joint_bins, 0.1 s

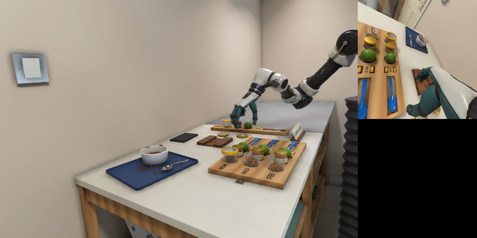R joints 2 44 125 28 -82 33, 437 -374 92, 1 0 -100, 98 -18 1, 69, tips 15 5 124, 24 89 125, 6 89 125, -10 40 66, -22 39 59. Torso joints 334. Base. Camera 1088 400 316, -39 -90 -18, -91 40 -7

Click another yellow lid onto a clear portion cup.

129 127 128 128 128 127 182 128 128 128 128 128 128 128 128 128 128 128 128 128 128 128 128 122 125 127
